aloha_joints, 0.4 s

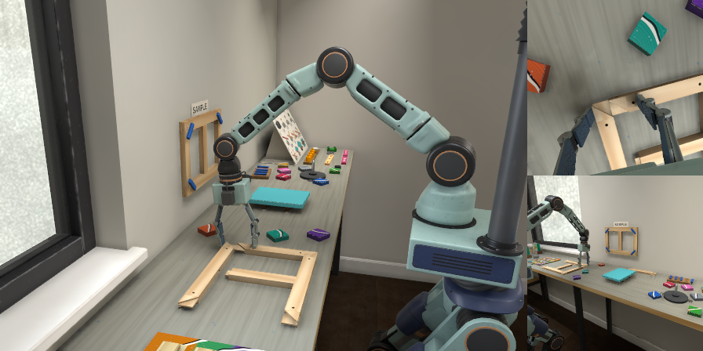R joints 4 50 17 85 -16 54 -81, 563 68 829, -11 -1 -99, -98 -15 11, 86. Torso joints 334. Base. Camera 83 1100 1362, 35 -89 -28, -93 -37 1
[0.074, 0.866, 0.299, 1.486, -0.274, 0.945, -1.410, 0.62, 0.334, 0.000, 0.000, 0.000]

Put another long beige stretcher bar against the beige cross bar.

[0.075, 0.863, 0.292, 1.528, -0.270, 0.914, -1.389, 0.48, 0.332, 0.000, 0.000, 0.000]
